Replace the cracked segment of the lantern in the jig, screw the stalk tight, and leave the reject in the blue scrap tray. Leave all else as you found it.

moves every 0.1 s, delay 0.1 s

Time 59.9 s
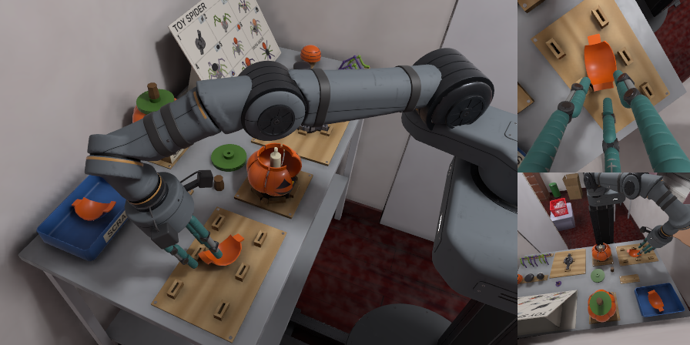C546 R470671359533594506591471471046e501586367

R503510500
R502505500
hold
hold
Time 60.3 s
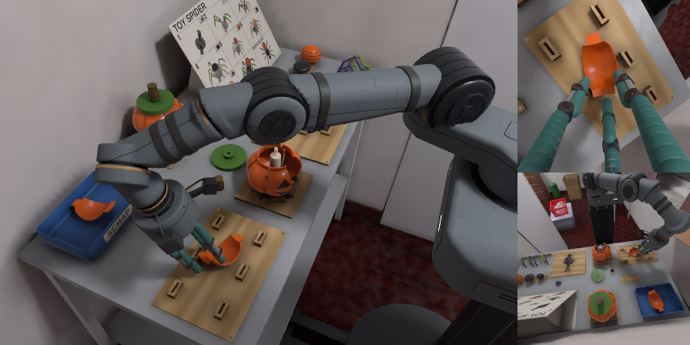C546 R471675359533594506591470471046e502588367

R500500500499500500460
R500500500499500500460
R500500500500500500460
R500500500500500500460
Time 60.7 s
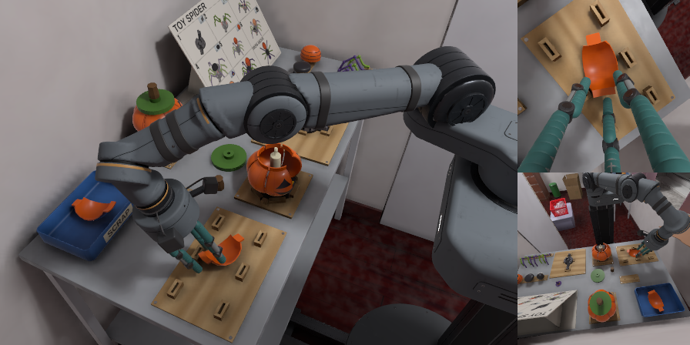C546 R471675360532594505591470471042e502588368

R500500499500500500465
hold
hold
hold
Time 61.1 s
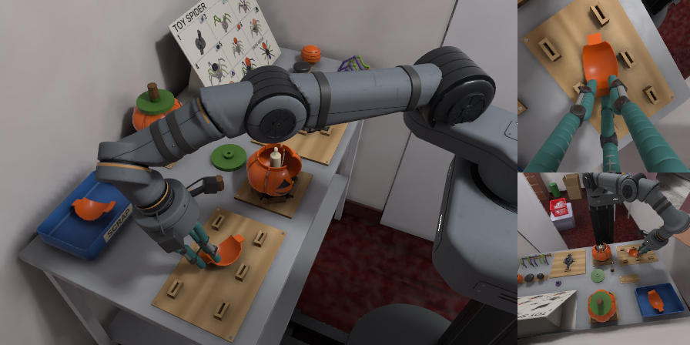C546 R471675359533594505591470471023e502588368

hold
hold
R499495500
R500489500500498501500
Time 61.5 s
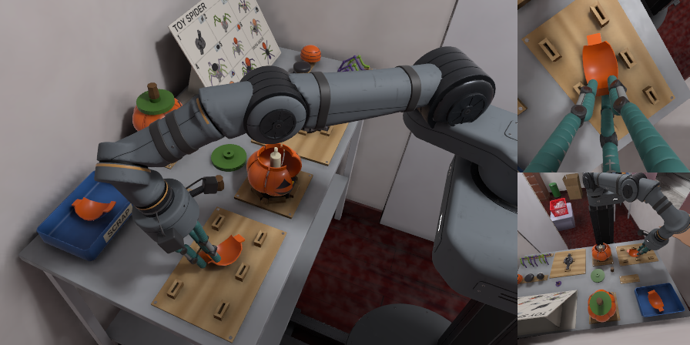C546 R471675359533594506591470471021e502588367

R505483501499489503500e513485502
R510480502499479505500e525478502
R515484503499469507500e534475501
R518491502499462508500e543477501
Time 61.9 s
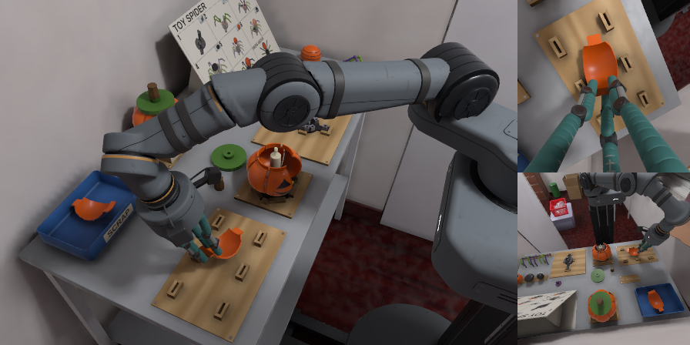C546 R473668360526596510596475487021e508581368

R519497501501459508500
R519500501503459506500
R518502501505459505500
R517507501507462504500
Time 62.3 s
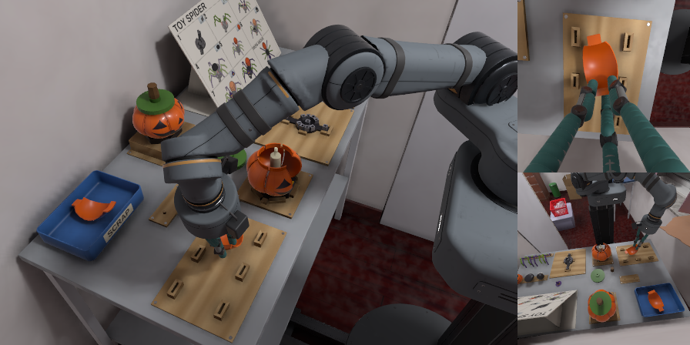C546 R481666361504598521588486545021e527572368

R513513500505474503500
R506518499502487501500e512510497
R502517500501495500500e504512498
R500510500
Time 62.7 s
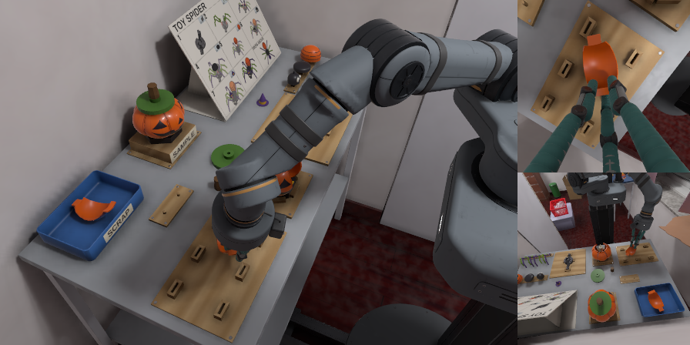C546 R486672362490596527564485576021e538571365

R500504500
hold
hold
hold
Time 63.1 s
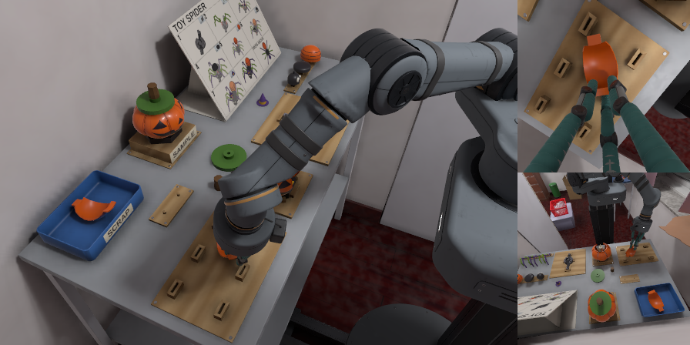C546 R486674362489596527563485576021e538572365

R500500500500500500521
hold
hold
hold
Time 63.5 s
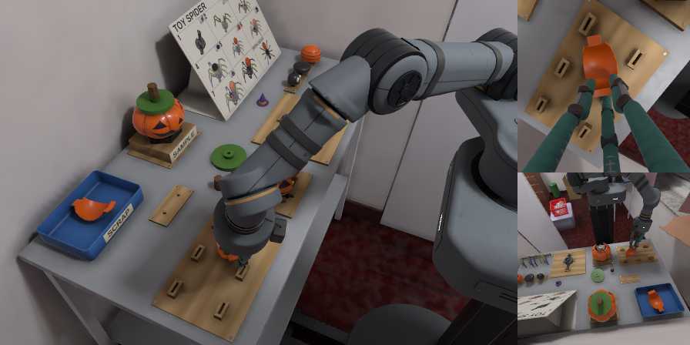C546 R486674362489596527563485577032e538572365

hold
hold
R500499499
R501495498
R501490497500502501500
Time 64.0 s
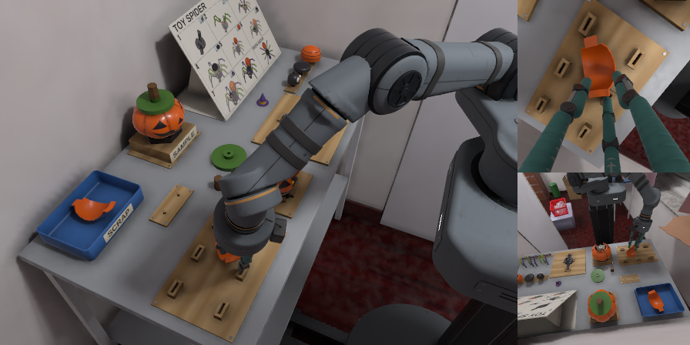C546 R486674362489596527563485576042e538572365

R502486495502509504500
R503484492505517508500
R504489491508525513500
R503495491509530518500
